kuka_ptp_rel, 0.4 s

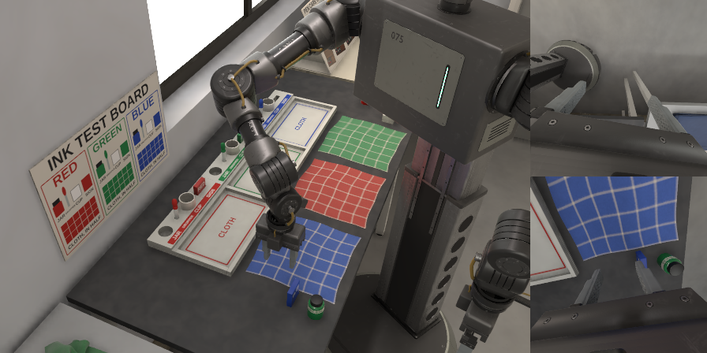R joints 74 5 -107 87 -71 -15 142, 452 -42 104, -1 0 -100, -51 86 0, 58. L joints 101 67 -126 135 -68 -15 -97, 328 401 222, 0 0 -100, 94 33 0, 110. Torso joints 877. Base. Camera 955 609 1075, -44 -62 -65, -82 57 0

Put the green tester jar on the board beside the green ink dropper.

R: PTP_REL {A1 -1.35, A2 -11.13, A3 0.99, A4 -9.76, A5 -1.75, A6 1.23, A7 1.82}
